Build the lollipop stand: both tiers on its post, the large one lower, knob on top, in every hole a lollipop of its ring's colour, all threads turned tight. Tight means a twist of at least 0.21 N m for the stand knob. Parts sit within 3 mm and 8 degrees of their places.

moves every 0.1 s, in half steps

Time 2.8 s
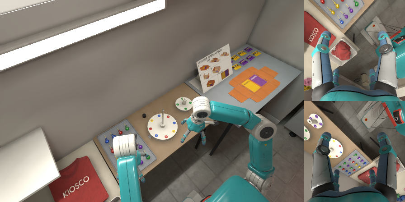C552 R547691347500600499422499438126t500427623i572500623m500572623r428500623e613665339 L476683305500600500579499562126t500573623i573500623m500427623r427500623e490666243

R501498498 L501498498
R501494498e500502507 L501494498
R502486497e496504524 L502484497e498490499
R502474497e495502533 L504474498e501480498
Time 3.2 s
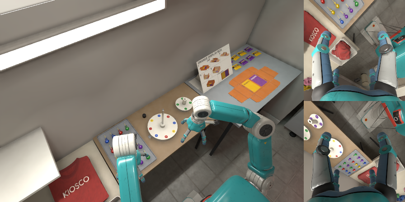C552 R547689347500600499422500438126t500427623i572500623m500572623r428500623e613665341 L476681305501600500579499562126t500573623i573500623m500427623r427500623e490665243

R502464497e493494532 L504464498e504468498
R502456497e490484525 L502456497e507460500
R502450497e488478518 L501450498e509458504
R501444498e486474510 L501442498e527452511
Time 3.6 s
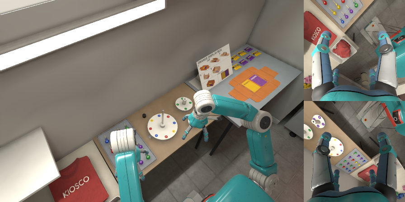C552 R548679347500600500421500438126t500427623i572500623m500572623r428500623e611662347 L476672304501600500579499562126t500573623i573500623m500427623r427500623e491657244

R500446500e490464500 L501444498502500501500e526450508
R501456498502500501500e499460497 L504454498e507458500
R501458496e502462497 L499460497500500500500e503462502
R499456497e501460496 L498458499e511460505
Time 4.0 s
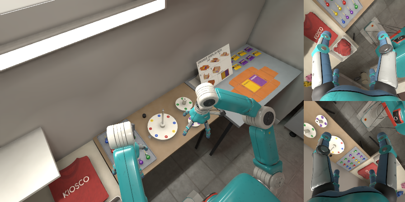C552 R547669347499600500421500438126t500427623i572500623m500572623r428500623e610654346 L476662304500600501579499562126t500573623i573500623m500427623r427500623e495647245

R502458501e501460496 L502458501e506460502
R503458499e499460497 L503458499e506460502
R499460497e499460497 L499458497e503460499
R498458499e499460497 L499456497e506460502
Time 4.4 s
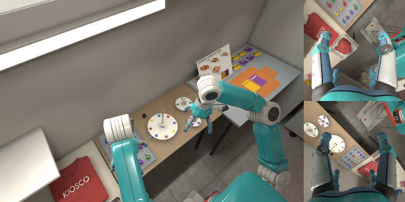C552 R547660347500600500421500438126t500427623i572500623m500572623r428500623e609645345 L476653304500600501579499562126t500573623i573500623m500427623r427500623e496638245

R500456500e499460497 L500456500e511458505
R503456499e501458496 L503456499e511458505
R503460499e502460497 L501460498e500462500
R501460498e501462498 L501460498e500464500
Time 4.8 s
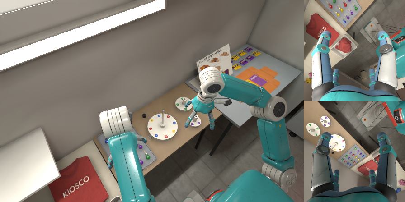C552 R547651347500600500421500438126t500427623i572500623m500572623r428500623e609636344 L476644304500600501579499562126t500573623i573500623m500427623r427500623e498629246

R499460497e500462500 L500460500e502462501
R501458498e500460500 L502460501e502460501
R501458498e499460497 L501458498e503460502
R501460498e499462497 L501458498e503462502
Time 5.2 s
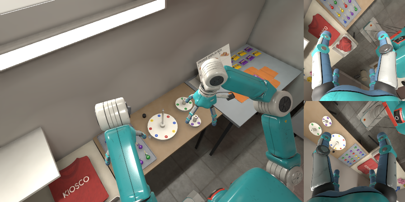C552 R547644347500600500421500438126t500427623i572500623m500572623r428500623e609627344 L476637305500600501579499562126t500573623i573500623m500427623r427500623e499621247

R501460498498500499500e498462499 L501460498e503462502
R500464500e502462501 L501464498e491464496
R500472500e506464506 L501472498e482464488
R501482498e506478506 L499484497e487476491
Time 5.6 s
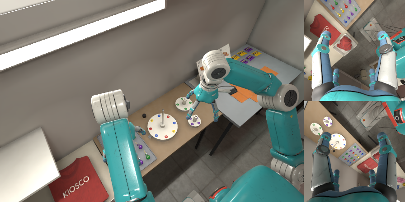C552 R547636347500600499421500438126t500427623i572500623m500572623r428500623e610619344 L476629305500600501579499562126t500573623i573500623m500427623r427500623e497613246

R501492498e503492502 L501492498500500500500e497492498
hold
hold
hold
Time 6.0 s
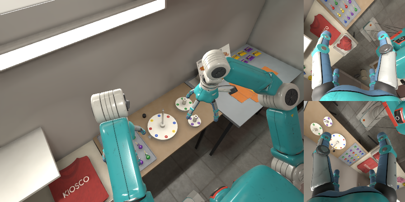C552 R547636348500600499421500438126t500427623i572500623m500572623r428500623e610618344 L476629305500600501579499562126t500573623i573500623m500427623r427500623e497612245

hold
B500500498
B500500491
B500500477
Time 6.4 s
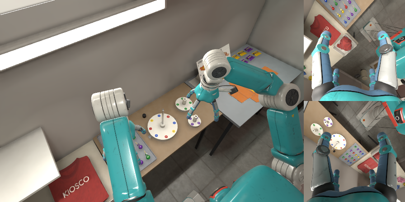C552 R548636348500600499421500439126t500427623i572500623m500572623r428500623e610618344 L476629306500600501580499560126t500573623i573500623m500427623r427500623e496612246

B500500463
R506496499 L504496501 B500498452
R504498501 B500497444
Le508498503 B500495436
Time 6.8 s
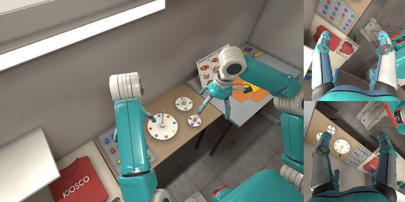C552 R560636351500600499414500450126t500427623i572500623m500572623r428500623e622618339 L483629319500600501587499550126t500573623i573500623m500427623r427500623e496612257

B500494429
L503496499 B500492426
R501496498 B500489427
B501487429
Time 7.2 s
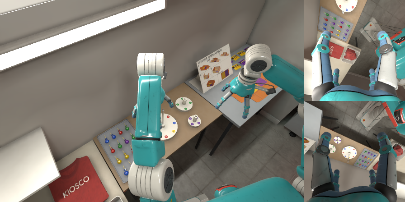C552 R583636353500600499404500472126t500427623i572500623m500572623r428500623e638618329 L501629341500600501596499527126t500573623i573500623m500427623r427500623e498612276

B501484432
B502482439
B502480446
B503478458
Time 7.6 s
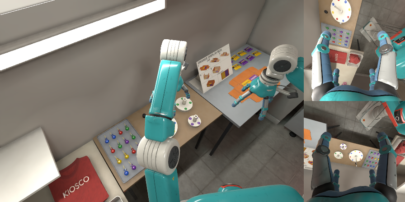C552 R600636351500600499401499490126t500427623i572500623m500572623r428500623e650618316 L516629354500600500600500510126t500573623i573500623m500427623r427500623e503612291

B503476470
L498498499 B504475483
B505474496
R498496496 B512473504
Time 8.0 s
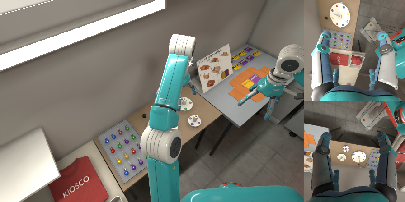C552 R605636351500600499400500496126t500427623i572500623m500572623r428500623e654618312 L522629360501600500600499503126t500573623i573500623m500427623r427500623e505612298

L499496494 B524473508
B538474516
B549475520
B556476522
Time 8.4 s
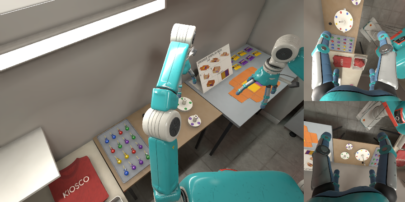C552 R607636365500600500400500498126t500427623i572500623m500572623r428500623e655618325 L524629374500600501600500501126t500573623i573500623m500427623r427500623e506611314

B560477522
B560478522
B557479522
B550480522
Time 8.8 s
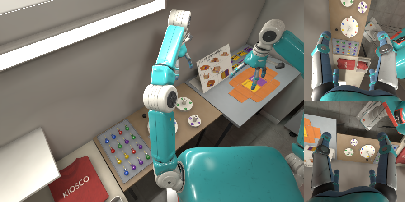C552 R606636393500600499400500498126t500427623i572500623m500572623r428500623e654618350 L524629403501600500600499501126t500573623i573500623m500427623r427500623e505611339

L498498496 B539480523
B526480523
B514480525
R499494487 B509481533
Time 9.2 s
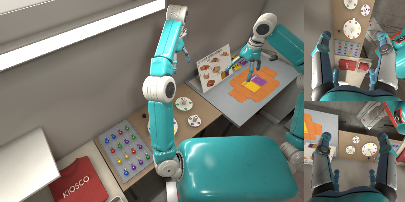C552 R605636402499600499400499497126t500427623i572500623m500572623r428500623e654618361 L522629410500600500600500503126t500573623i573500623m500427623r427500623e504611349

B512482538
L499500504 B518483552
R500502510 B523484575
R495500504500498500500 L496500502 B526486591
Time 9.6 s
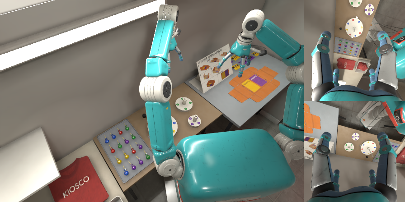C552 R595636412499600499401499486126t500427623i572500623m500572623r428500623e649618374 L511629411500600500599500513126t500573623i573500623m500427623r427500623e501611349

L493498496 B528488597
L498496496 B529491596
B529494594
B527496589
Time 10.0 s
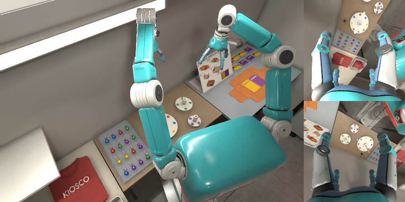C552 R572636423499600499406499465126t500427623i572500623m500572623r428500623e633618398 L491629405500600500594500533126t500573623i573500623m500427623r427500623e494611343

B523498576
B518500553
L504496498 B511502528
R506496499
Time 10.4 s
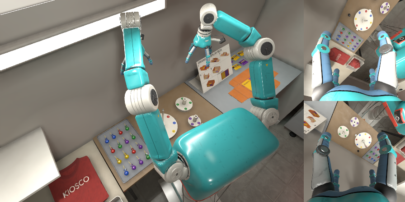C552 R558636428500600499411500454126t500427623i572500623m500572623r428500623e620618412 L480629400501600500589499545126t500573623i573500623m500427623r427500623e490611337

R508496496500502500500 L507496497
hold
hold
hold
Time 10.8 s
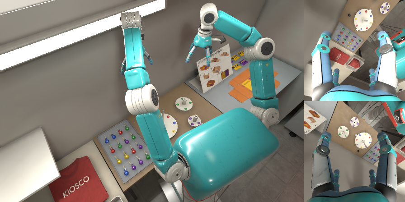C552 R558636428500600499411500454126t500427623i572500623m500572623r428500623e619618413 L480629400500600501589499545126t500573623i573500623m500427623r427500623e490611337

hold
R501496496
hold
hold
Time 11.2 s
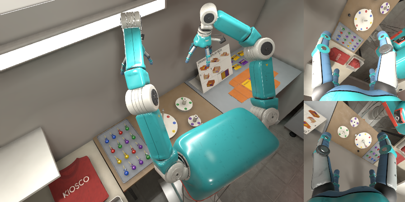C552 R558636428500600499411500454126t500427623i572500623m500572623r428500623e619618413 L480629400500600501589499545126t500573623i573500623m500427623r427500623e490612337

hold
L501512496t500492500i491500500m500509500r509500500 B500500500
L502530489t500488500i488500500m500512500r512500500e470494465
L501550481503500499500t500489500i489500500m500511500r511500500e447498450
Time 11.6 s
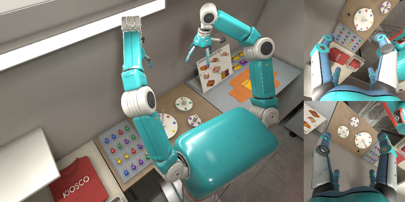C552 R558636428500600499411500454126t500427623i572500623m500572623r428500623e619618413 L480634399500600501589499545114t500564623i563500624m500437624r437500624e487611334

L497568476506502499500t500491499i490500499m500510499r510500499e432506440
L494588469508502498500t500493500i489500500m500511500r511500500e419516431
L492602466512504496500i489500500m500511500r511500500e411528428
L485606461512504496500t500495500i488500500m500512500r512500500e415538433
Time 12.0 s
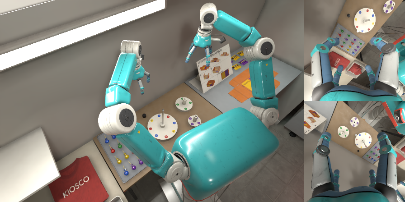C552 R558636428500600499411499454126t500427623i572500623m500572623r428500623e619618413 L479651394502600507590496544096t500556623i553500623m500447623r447500623e470614319

L480606458509504497500t500494500i488500500m500512500r512500500e424548441
L479604457503502499500t500492500i488500500m500512500r512500500
L477604455496500502500t500492500i488500500m500512500r512500500
L477602455489498502500t500491500i488500500m500512500r512500500
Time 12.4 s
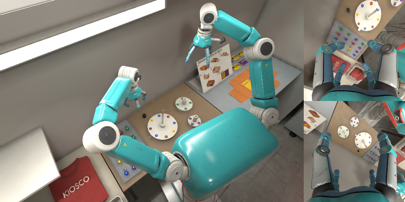C552 R558636428500600499411500454126t500427623i572500623m500572623r428500623e619618413 L474675385502600510590494543075t500548623i540500623m500460623r460500623e457623308

L479598457487496501500t500492500i488500500m500512500r512500500e474526485
L482584462489496502500t500489500i489500500m500511500r511500500e478524490
L487566469492498502500t500488500i495500500m500506500r506500500e475530495
L490546479494498501500t500488500i496500500m500504500r504500500e479526495
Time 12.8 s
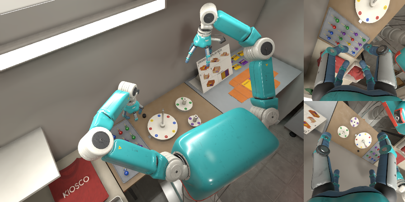C552 R558636428500600499411500454126t500427623i572500623m500572623r428500623e619618413 L469695376501600501589499545048t500534623i528500623m500473623r473500623e451630306

L495528487t500496499i497500499m500503499r503500499
L498512492t500494498i487500496m500513496r513500496
Lt500496500i499500500m500501500r501500500
Lt500495499i495500498m500505498r505500498
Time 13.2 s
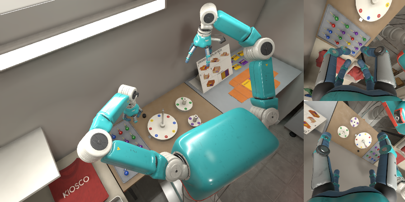C552 R558636428500600499411500454126t500427623i572500623m500572623r428500623e619618413 L469698374501600501589499546035t500527622i521500622m500479622r479500622e450632305

Lt500489497i488500495m500512495r512500495
Lt500499500i501500500m500499500r499500500
Lt500501501i506500502m500493502r493500502
L501496498
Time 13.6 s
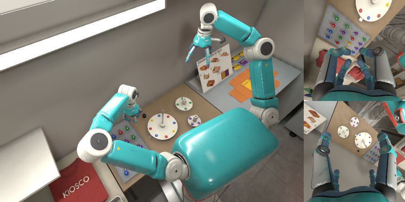C552 R558636428500600499411500454126t500427623i572500623m500572623r428500623e619618413 L469698375501600500589499546032t500525622i521500622m500479622r479500622e450632305

L502494497m500493502r493500502
Lt500501501i503500501
hold
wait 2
L506500499501500496500
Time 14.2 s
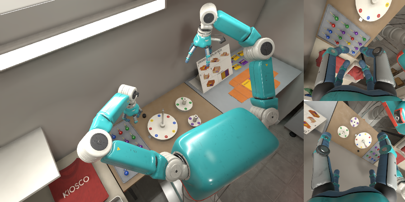C552 R558636428500600499411500454126t500427623i572500623m500572623r428500623e619618413 L469697374501600500589499546038t500526623i525500623m500474623r474500623e450632305

L515504503502498489500
L525508505504494483500
L536510507506490477500
L545508511506488470500
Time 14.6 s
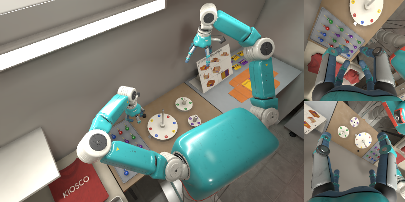C552 R558636428500600499411500454126t500427623i572500623m500572623r428500623e619618413 L474699376512599503586488549038t500526623i525500623m500474623r474500623e448633305

L552506513507484461500e481528499
L558502515509480455500e477534494
L561498520506474451500e479534495
L562488523505470446500e480536494
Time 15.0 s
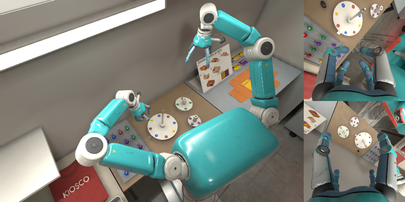C552 R558636428500600499411500454126t500427623i572500623m500572623r428500623e619618413 L487700380542590512569459560038t500526623i525500623m500474623r474500623e444640305

L559478528506464441500e479540488
L548468532504456437500e480540484
L533462537500450435500e481542482
L517456543497446433500e482542476
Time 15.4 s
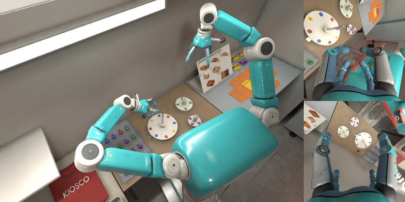C552 R558636428500600499411500454126t500427623i572500623m500572623r428500623e619618413 L498694388571562533522436574038t500526623i525500623m500474623r474500623e440648302

L496454545494442431500e485542473
L473456547489436430500e487542469
L450464546482432430500e489540466
L430476539478430432500e493538464
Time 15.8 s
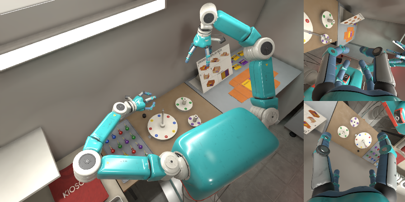C552 R558636428500600499411500454126t500427623i572500623m500572623r428500623e619618413 L495685398573531561462445574038t500526623i525500623m500474623r474500623e437657295

L412492534475426433500
L398512523470426434500
L389532507463426437500
L386548490461426440500
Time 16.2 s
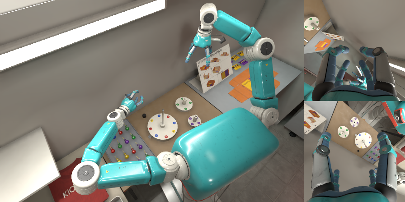C552 R558636428500600499411500454126t500427623i572500623m500572623r428500623e619618413 L470687405537519591407499537038t500526623i525500623m500474623r474500623e437662286

L393564473459428443500
L402580456455430445500e509510462
L416588438453432449500e510504463
L432596422450436452500e512496467
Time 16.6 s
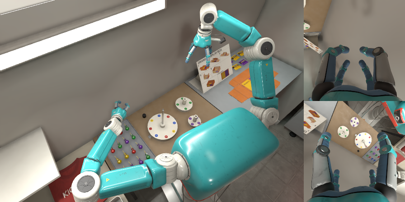C552 R558636428500600499411500454126t500427623i572500623m500572623r428500623e619618413 L447705395499543590411542479038t500526623i525500623m500474623r474500623e439664278

L448590412451440455500e515490471
L467588403449444458500
L483578397450448464500
L497568397450454466500
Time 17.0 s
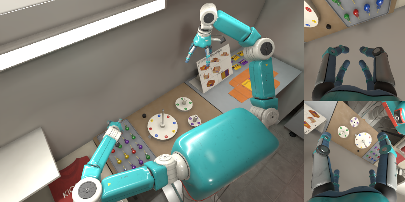C552 R558636428500600499411500454126t500427623i572500623m500572623r428500623e619618413 L439725374484576563446547430038t500526623i525500623m500474623r474500623e442661272

L509558397452458470500
L517548403455464474500
L524536410458468476500e509484497
L526524419461472479500e508482498
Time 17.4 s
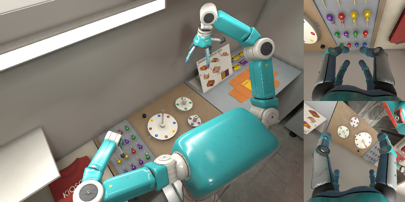C552 R558636428500600499411500454126t500427623i572500623m500572623r428500623e619618413 L442736353488594532477528407038t500526623i525500623m500474623r474500623e445658269

L529522418461474479500e507482500
L526512436468480483500e504488501
L524506451476486489500
L519502462481490492500
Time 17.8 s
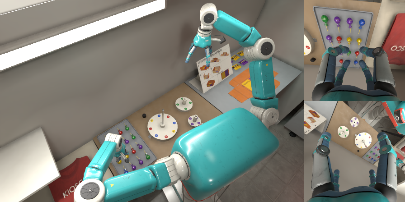C552 R558636428500600499411500454126t500427623i572500623m500572623r428500623e619618413 L448740338497600507495506400038t500526623i525500623m500474623r474500623e446654269

L512500475487492494500
L507498486493496496500
L502498494
hold
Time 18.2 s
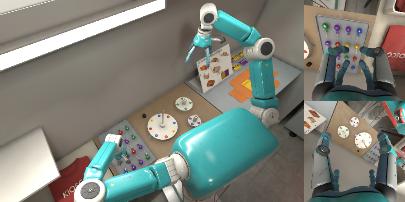C552 R558636428500600499411500454126t500427623i572500623m500572623r428500623e619618413 L450740334500600500498500400038t500526623i525500623m500474623r474500623e447654269

hold
L496504509500502500500
L490514522498504499500
L489528538497506498500
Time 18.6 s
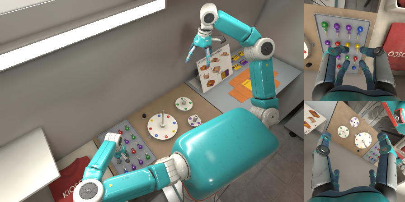C552 R558636428500600499411500454126t500427623i572500623m500572623r428500623e619618413 L448742337501600499496499400038t500526623i525500623m500474623r474500623e444659271

L495540550496510495500
L512554557496514492500
L532564560494516494500
L546566560500516500500
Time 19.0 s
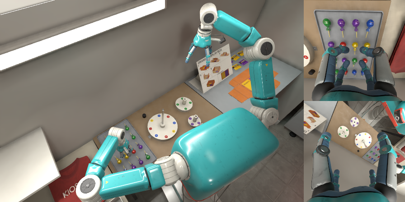C552 R558636428500600499411500454126t500427623i572500623m500572623r428500623e619618413 L451753348505600496487496401038t500526623i525500623m500474623r474500623e435685281

L550566555504516505500
L541558542506514506500
L530548530506512506500
L518534517504508505500
